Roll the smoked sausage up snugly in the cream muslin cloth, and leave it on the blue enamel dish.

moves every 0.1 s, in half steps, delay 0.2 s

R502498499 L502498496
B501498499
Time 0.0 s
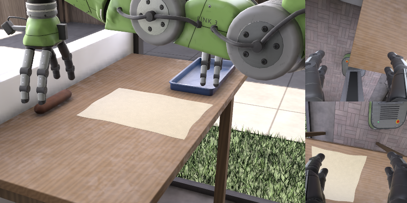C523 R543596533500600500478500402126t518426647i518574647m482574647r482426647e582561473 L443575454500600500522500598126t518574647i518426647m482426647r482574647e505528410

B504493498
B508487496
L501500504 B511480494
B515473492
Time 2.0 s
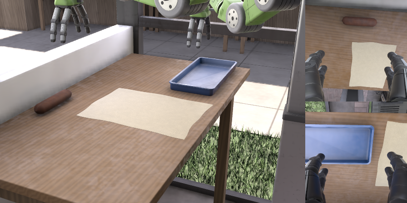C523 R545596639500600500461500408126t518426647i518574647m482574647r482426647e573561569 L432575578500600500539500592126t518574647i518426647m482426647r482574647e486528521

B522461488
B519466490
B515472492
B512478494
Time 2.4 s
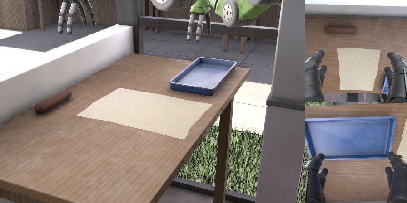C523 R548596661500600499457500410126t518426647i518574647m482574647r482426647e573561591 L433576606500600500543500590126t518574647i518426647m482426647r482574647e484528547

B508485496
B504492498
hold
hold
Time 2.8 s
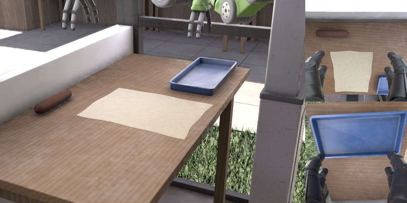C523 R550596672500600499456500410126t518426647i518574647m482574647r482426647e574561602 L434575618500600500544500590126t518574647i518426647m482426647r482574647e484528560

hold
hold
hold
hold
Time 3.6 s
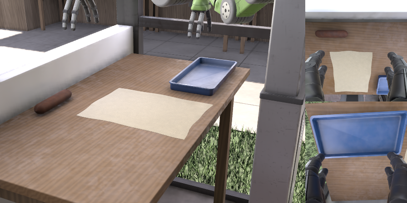C523 R550596672500600500456500410126t518426647i518574647m482574647r482426647e574561603 L434575618500600500544500590126t518574647i518426647m482426647r482574647e484528561

R458506495495480494500t500508500i500492500m500492500r500508500 L494520479503476500500t500492500i500509500m500509500r500491500
R429512495494468489500t500512500i500488500m500488500r500512500 L488536469504462502500t500488500i500512500m500512500r500488500
R408516491491460489500t500510500i500489500m500489500r500511500 L480546459505450503500t500490500i500511500m500511500r500489500
R400516477491454489500t500508500i500489500m500489500r500511500 L478554453505442503500t500492500i500511500m500511500r500489500
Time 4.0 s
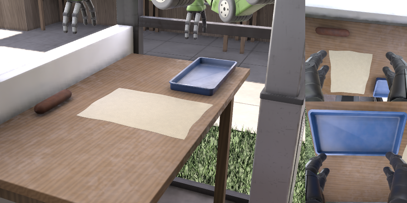C523 R544597671504600497465499406120t518432647i518568647m482568647r482432647e572560605 L433578615500600501533499594120t518568647i518433647m482433647r482567647e484531559

R402516458490450490500t500506500i500489500m500489500r500511500 L478556451507438502500t500494500i500511500m500511500r500489500
R412514438491448495500t500505500i500489500m500489500r500511500 L479558448508438504500t500495500i500511500m500511500r500489500
R426510423490446500500t500506500i500489500m500489500r500511500 L479556448507438505500t500494500i500511500m500511500r500489500
R436510413490446503500t500507500i500491500m500491500r500509500 L477556452505440503500t500493500i500504500m500504500r500496500
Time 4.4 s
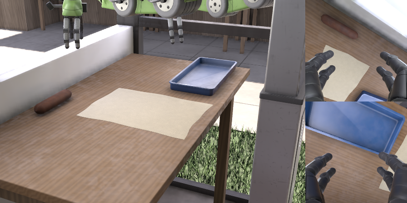C523 R523602665515599493499493400095t518443647i518554647m482554647r482446647e563556611 L427591606496600505489495599094t518557647i518447647m482447647r482553647e485544552

R443510407490448503500t500508500i500496500m500496500r500504500 L475558453507442502500t500492500i500504500m500504500r500496500
R455510403490448503500t500508500i500497500m500497500r500503500 L471562451510446503500t500491500i500504500m500504500r500496500
R472508397489444506500t500499500i500496500m500496500r500504500 L468564451510452503500t500501500
R496506393496442514500t500503500i500488499m500488499r500512499 L466564451510454503500t500497500i500512499m500512499r500488499
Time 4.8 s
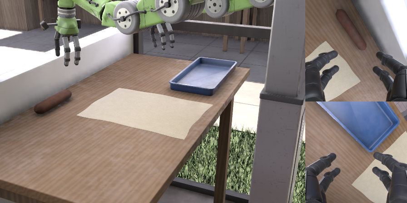C523 R509604646518598492538486409077t518452647i518545647m482545647r482455647e560556607 L422603595491599507447489584078t518548647i518454647m482454647r482546647e486555544

R518502391501440520500t500502500i500500499m500500499r500500499 L466562451511454504500t500499500i500501500m500501500r500499500
R534500396502444522500t500504500i500503500m500503500r500497500 L468560451511456504500t500496500
R540498406502450519500 L472556456508458504500
R535500428501460514500 L477542468507468502500t500498500
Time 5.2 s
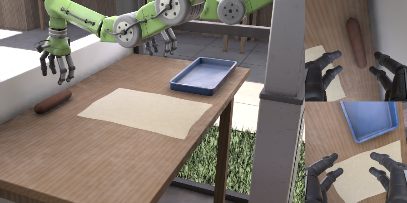C523 R508605624510599498575491434068t518455647i518539646m482539646r482461646e570559597 L414618585487599510422483560069t518545647i518461647m482461647r482539647e486563537

R522500454500474510500 L484530480505478503500
R510500477498488504500 L490516490
R504500492 L498504497
L502496499500500500500
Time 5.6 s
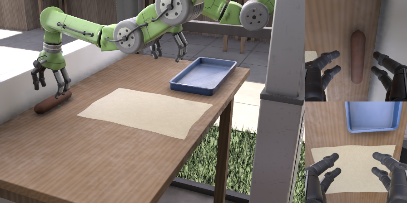C523 R514605610500600501590501455070t518456647i518543647m482543647r482457647e586563592 L409627579483598512411480541070t518543647i518458647m482458647r482542647e486567533

hold
hold
L502498499
hold
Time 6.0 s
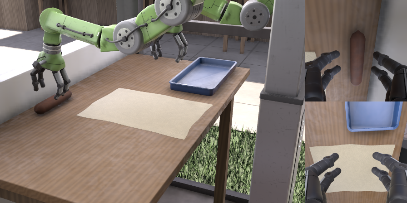C523 R514605610500600500590500456071t518456647i518543647m482543647r482457647e586563592 L409626579483598512411480541069t518543647i518458647m482458647r482543647e486567533

R502500499
hold
hold
L500508513t500497500i500503500m500503500r500497500
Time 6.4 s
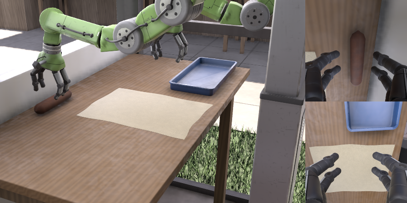C523 R514605610500600500590500456071t518456647i518543647m482543647r482457647e586563592 L408627579483598512411480541069t518543647i518458647m482458647r482543647e486567533

L497520525t500498500
L497528531t500493499i500510499m500510499r500490499
L498534530t500499500i500501500m500501500r500499500
L503538523t500493499i500508499m500508499r500492499
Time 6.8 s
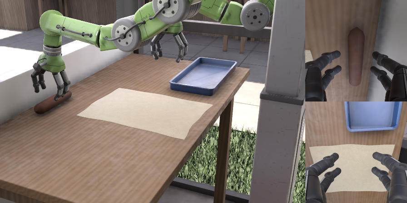C523 R514605610500600500590500456071t518456647i518543647m482543647r482457647e586563592 L408630582483598511411480541065t518541647i518460647m482460647r482540647e485565534

L505538516t500497500i500502500m500502500r500498500
L506534511t500492500i500508500m500508500r500492500
L508526507t500489500i500511500m500511500r500489500
L505514503t500488500i500512500m500512500r500488500
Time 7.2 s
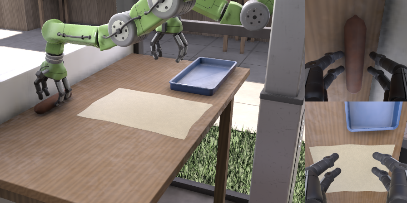C523 R514605610500600500590500456071t518456647i518543647m482543647r482457647e586563592 L408638587483598511411480541052t518535646i518466646m482466646r482534646e483563538

Lt500498500i500501500m500501500r500499500
L504502499t500497499i500507498m500507498r500493498
Lt500492497i500515495m500515495r500486495
Lt500487496i500519494m500519494r500481494
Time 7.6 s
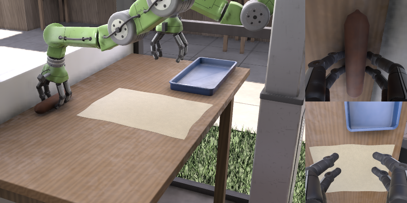C523 R514605610500600500590500456071t518456647i518543647m482543647r482457647e586563592 L408641588483598512411480541040t518528647i518472647m482472647r482528647e482562539

L502500499i500517495m500517495
L502494499
L506476498
L515454496
L536444494
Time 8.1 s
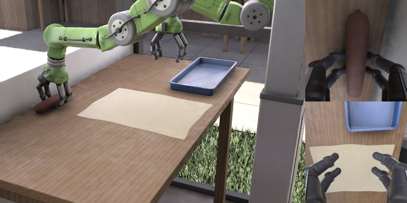C523 R514605610500600500590500456071t518456647i518543647m482543647r482457647e586563592 L409641588483598511411480541036t518526646i518475646m482475646r482526646e482562539

L564448490500502500500
L587466487
L601488486
L606498485
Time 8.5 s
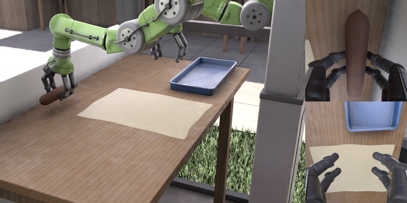C523 R514605610500600500590500456071t518456647i518543647m482543647r482457647e586563592 L416631587483598512411479541036t518526646i518475646m482475646r482526646e491569535

L606500485
L606500485
L606500485
L607500486
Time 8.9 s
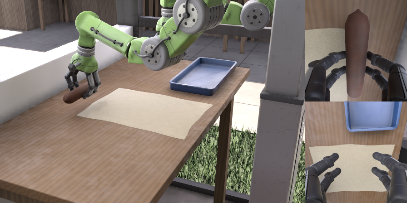C523 R514605610500600500590500456071t518456647i518543647m482543647r482457647e586563592 L438630584482598512412479542036t518526646i518475646m482475646r482526646e508579527

L607500486
L606500485500502500500
L607502483
L606500485
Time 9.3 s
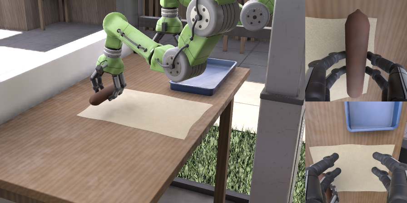C523 R514605610500600500590500456071t518456647i518543647m482543647r482457647e586563592 L461630581482598512412479542036t518526646i518475646m482475646r482526646e523583517

L606500485
L603500484
L597500484
L575500488
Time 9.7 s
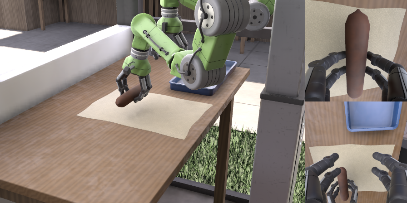C523 R514605610500600500590500456071t518456647i518543647m482543647r482457647e586563592 L484631578482598512412478542036t518526646i518475646m482475646r482526646e534584505

L548500493
L523500497
hold
L501498502
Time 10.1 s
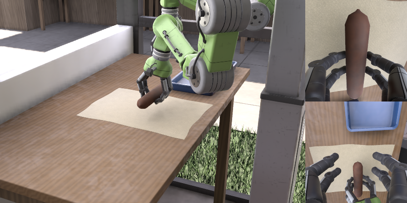C523 R515605610500600500590500456071t518456647i518543647m482543647r482457647e586563592 L500631575482598512412478542036t518526646i518474646m482475646r482526646e536584497

hold
hold
hold
L503498498
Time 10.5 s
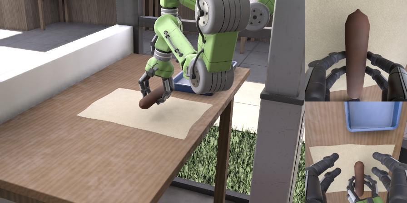C523 R514605610500600500590500456071t518456647i518543647m482543647r482457647e586563592 L501631575482598512412479542036t518526646i518474646m482475646r482526646e536584496

L503496498
hold
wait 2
L500514497
L499530496
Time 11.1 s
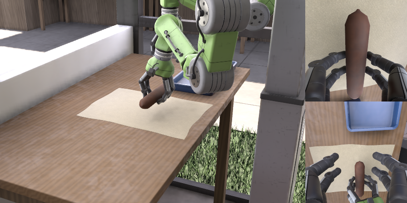C523 R514605610500600500590500456071t518456647i518543647m482543647r482457647e586563592 L501631575482598512412479542036t518526646i518474646m482475646r482526646e536584496

L498534494
L501532494500498500500
L502526496
L502518499t500492498i500512497m500512497r500487497
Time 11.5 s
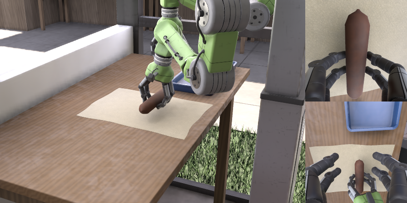C523 R514605610500600500590500456071t518456647i518543647m482543647r482457647e586563592 L500636575483598512412479542036t518526646i518474646m482475646r482526646e537584495

Lt500497499i500504499m500504499r500496499
L502502499t500501500i500499500m500499500r500501500
Lt500501500i500499500m500499500r500501500
Lt500502500i500499500m500499500r500501500
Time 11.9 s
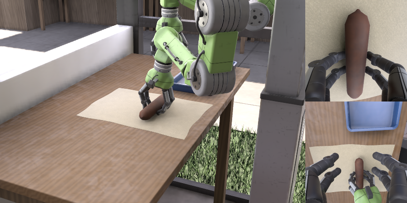C523 R514605610500600500590500456071t518456647i518543647m482543647r482457647e586563592 L501641574483598511411479542037t518526646i518474646m482474646r482526646e537585495

Lt500502500i500498500m500499500r500502500
Lt500505500i500495500m500494500r500505500
Lt500508500i500491500m500492500r500509500
Lt500506500i500491500r500507500
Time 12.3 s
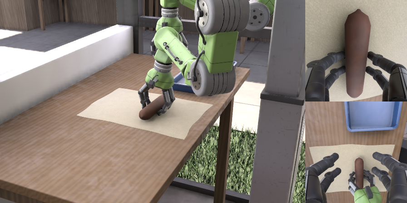C523 R514605610500600500590500456071t518456647i518543647m482543647r482457647e586563592 L501641574482598512411479541043t518530646i518471646m482471646r482530646e537585495

Li500491500r500504500
hold
Li500493501
hold
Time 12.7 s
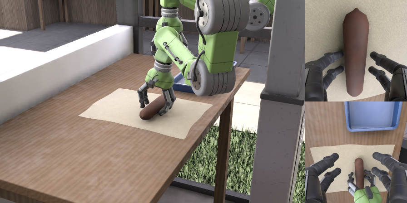C523 R514605610500600500590500456071t518456647i518543647m482543647r482457647e586563592 L501641574482598512411479542055t518536646i518465646m482464646r482537646e537585495

Li500494501
Li500494501
L500502497
R503500498t500502500i500497500m500497500r500503500 L500498497i500494502
R510508487t500508500i500495500m500495500r500505500 L500482497
R519520469t500510500 L500464497t500498500i500500501m500503500r500498500
R530534451t500505500i500495500m500495500r500505500 L504450492499500498500i500505499r500497500
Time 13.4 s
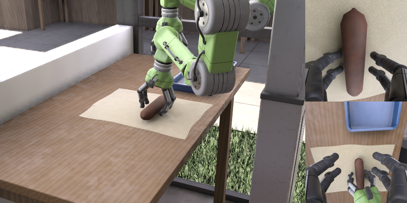C523 R515605610500600500590500456070t518457647i518542647m482542647r482457647e586563592 L500640574483598512411479542058t518536646i518463646m482464646r482537646e537585495

R538544439t500504500i500495500m500495500r500505500 L511446481498500497500t500493499i500513498m500510499r500490499
R543548432i500495500m500495500r500505500 L529464459495502494500t500498500i500503499m500501500r500498500
R545550431t500506499i500494499m500494499r500506499 L546488435491502489500t500498500i500503500m500502500r500498500
R543550429t500501500i500498500m500498500r500502500 L552498425490500485500t500501501i500499501m500497501r500503501
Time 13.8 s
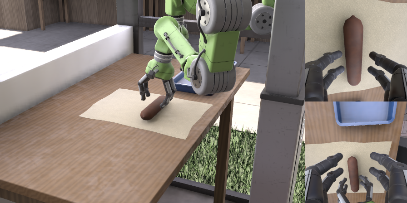C523 R520612600500600501590500456055t518465647i518536647m482536647r482463647e595567592 L501631572484598511411481542053t518534646i518465647m482468646r482533646e537584494

R542550431t500499500 L554502423490500485500
R538552436t500498500 L551508426489502486500
R532554447 L544516437489502486500
R521556465 L530532458493500491500
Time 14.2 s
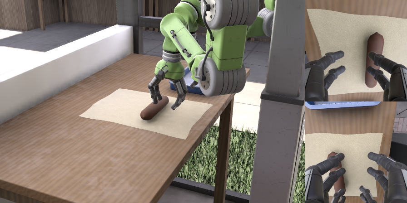C523 R530623585500600501590500456049t518468647i518533647m482533647r482467647e604571599 L512629557493600505410491543050t518532647i518467647m482468647r482533647e541580482

R509556483 L515546480
R503552495 L505550493
R502546499 L500544497
R500534500 L500532500
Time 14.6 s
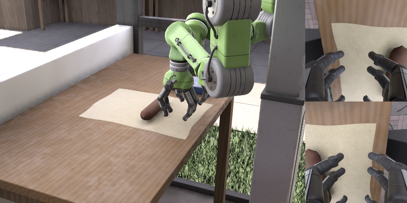C523 R535635577500600501590500456050t518467647i518533647m482533647r482467647e606575606 L519636547499600500410499544050t518533647i518467647m482468647r482533647e543578474

R500522500 L500522500
R500510500 L500512500
hold
L499512498500500500500m500499500
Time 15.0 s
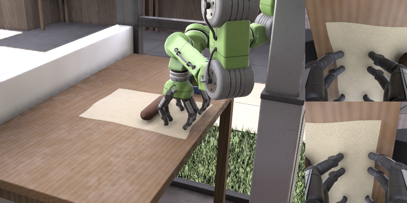C523 R535642577500600500590500456050t518467647i518533647m482533647r482467647e606576606 L520642547500600500410500544050t518533647i518467646m482468646r482533647e543579474

Lr500499500
Ri500501500 L499510498m500498501
R498506501m500501500 L499506498
R498502501t500503500i500498500m500498500r500503500 L499502498t500498500i500502501m500501501r500497501
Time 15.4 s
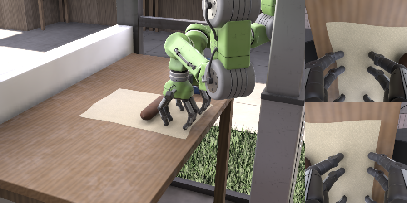C523 R535643577500600500590500456050t518467647i518533646m482532646r482467647e606576606 L520642547500600500410500544049t518532647i518467646m482468646r482533646e544579475

Rt500504499i500495499m500495499r500505499 L497502500t500496500i500504500m500504500r500495500
R495504504t500509498i500487498m500486498r500513498 L496502501t500491498i500513498m500513498r500487498
R494504505t500514496i500479495m500479495r500521495 L494502502t500485496i500521494m500521494r500480494
R495504504t500514497i500481495m500481495r500520495 L493502503t500497500i500502500m500502500r500498500
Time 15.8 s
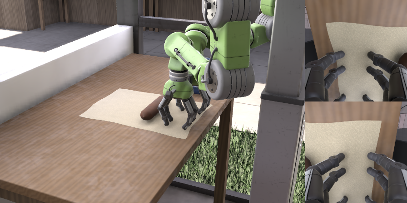C523 R535643577500600500590500456044t518470646i518530646m482530646r482470646e606576606 L519642547500600500410500544045t518530647i518469646m482470647r482531647e544579475

R494502502t500511498i500485496m500485496r500515496 L493500503i500498501m500498501r500502501
R493502503t500509499i500490498m500490498r500510498 L494502502t500503502i500496503m500495503r500504503
R494504502t500493504i500511506m500512506r500488506 L494504502t500499500i500502500m500502500r500498500
R495506504t500493504i500511506m500511506r500489506 L494506502t500494499i500511498m500510498r500490498
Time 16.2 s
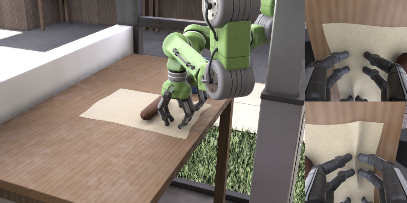C523 R533643578500600500590500456007t518486643i518509641m482509641r482490641e605577605 L518643548500600500410500544029t518523646i518477645m482478645r482523645e544579475

R495508504t500492504m500511505r500489505 L493506503t500489496i500518494m500518494r500483494
R495510504t500498502i500503502m500503502r500496502 L493504503t500489496i500517494m500517494r500483494
R494510505t500500501i500498500m500498500r500501500 L493504503t500491498i500513496m500513496r500487496
R494508505t500506498i500490497m500490497r500510497 L493502503t500494499m500508498r500492498
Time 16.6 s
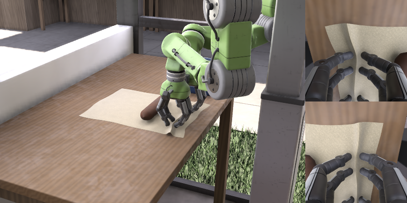C523 R532643578500600500590500456015t519484645i518515645m482515645r482485645e605577604 L517643548500600500410500544008t518514643i518490642m482490642r482510642e544580477

R494506505t500510496i500483493m500482493r500517493 L493502503t500495500i500506499m500509498r500491498
R494504505t500509496i500484493m500484493r500516493 L493504503t500494499i500508498m500510497r500490497
R494502505t500507498i500489496m500488495r500512495 L494504502t500494498m500511496r500489496
R494502505 L494506502t500493498i500510497m500512496
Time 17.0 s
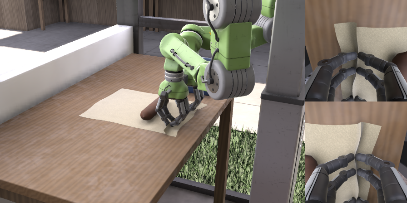C523 R531643579500600500590500456000t519491643i518506642m482508643r482492643e604577603 L516643549500600500410500544000t518510643i518494642m482493643r482508643e544580478

R493504503 L491506502m500513495r500488495
R493506503t500507497i500488495m500487495r500513495 L491504502
Lt500492497i500511496r500487495
hold
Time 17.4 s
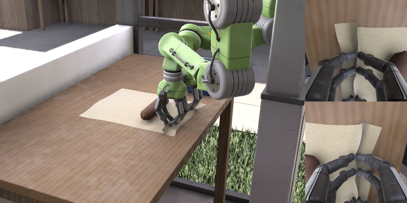C523 R530643580500600500590500456000t519491644i518506643m482508643r482492643e603577602 L514643550500600500410500544000t518509644i518494643m482493643r482508643e545580479

Rt500508497m500486494 Li500512495m500513494
Rr500513494 Lt500491496m500514494r500486494
R497504502 L496504501
R489490506r500514494 L488490504
R480472511i500487495 L479472509
R470454514m500485494 L473454514
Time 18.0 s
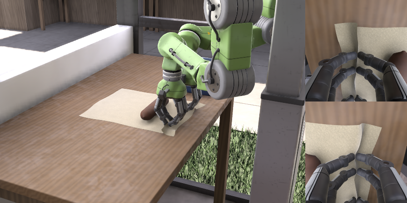C523 R529643580500600500590500456000t518491644i518506643m482508644r482492644e603578602 L514643550500600500410500544000t518509644i518494643m482493644r482507644e545581479

R465446517t500509496i500487494 L465448517499500498500t500490496i500512495
R458454521497500493500r500515493 L458456521495500491500
R449468526492500481500t500510496i500487494 L449468526491500482500
R438480529489500473500m500485493 L440480530486500476500i500513494m500515493r500485493
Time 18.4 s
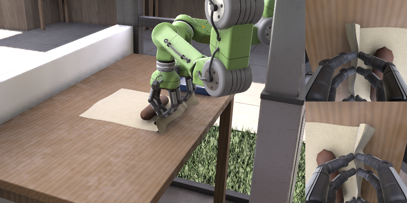C523 R524635583500600500590500456000t518490645i518506644m482508644r482492644e599577599 L508635553500600500410500544000t518510645i518494643m482493644r482508644e544581485

R435488531486500470500 L437490533485500471500
R443498528485500471500m500484493r500516493 L444500529486500470500
R453506522485500471500i500486493 L456506522486500470500t500489495
R467514516486498470500 L468512515485500471500
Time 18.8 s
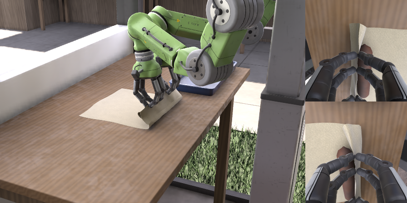C523 R512630588518598492588480456000t518491645i518506644m482508645r482492644e577575594 L497630558518598491412520543000t518510645i518494643m482493644r482508644e534579505

R474516513486500470500t500510495 L476516512485500471500
R480516511487500474500m500483492e451488509 L480518511486500473500e435452557
R483516511490500478500t500510496m500484492r500515493e469504507 L483514508490500478500t500490495r500486493e443458548
R488510507494500487500t500501499i500497498m500494496r500505497 L488508504493500488500t500499499i500502499m500504498r500496498e466478527
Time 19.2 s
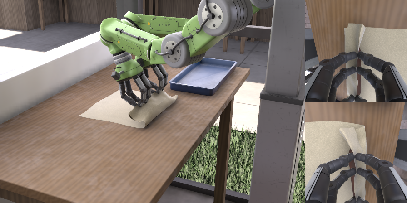C523 R504632592540590481580456460000t518491645i518506644m482508645r482493645e555569596 L489632562539590481419544539000t518510645i518494643m482493644r482508644e519572520

R493502503t500483502i500517502m500515501r500484502 L494504502499500498500t500516501i500482503m500483502r500516502
R494498502503500507500t500472501i500532502m500529501r500469502 L494500502505500509500t500528501i500468503m500469502r500530502
R493498503509500518500t500473501i500532502m500530502r500469502 L494500502509500518500t500527502i500468503m500469503r500530502
R488498507512500524500i500520501 L489498506512500524500m500480501
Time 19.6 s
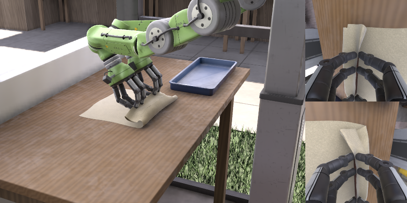C523 R500634594549584476575445463005t518487645i518508644m482509645r482491644e546568598 L485634564549584476425555537005t518513645i518492644m482491644r482510645e510566527

R483494508514500527500 L485494507514500527500
R491482505516500533500r500497500 L491482505516500533500
R502468499518500539500 L500468500518500539500
R512460493521500542500 L513460494521500542500
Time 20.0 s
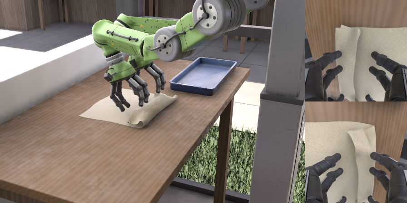C523 R497634596535592483583461459062t518461646i518538647m482538647r482462646e552573597 L482634565535592483417538541062t518539647i518461647m482461647r482538647e516570522

R522464485521500542500 L524464491521500542500
R533480474517500537500 L540482489520500538500
R541498465513498536500 L554498488519502531500
R546508461511498532500 L560508488520502528500
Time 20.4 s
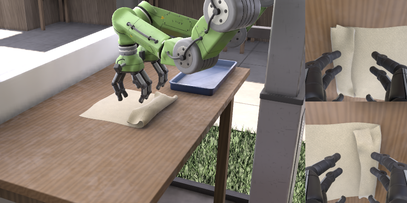C523 R498626595505600498590495456063t518461646i518539647m482539647r482461646e571579594 L483626565505600498410505544063t518540647i518460647m482460647r482539647e530575509

R546510461509500531500 L560512488518500526500
R541510465507500528500 L552510489516500520500
R532508472505500522500 L541508490514500517500
R517504483502500512500 L522506495507500509500
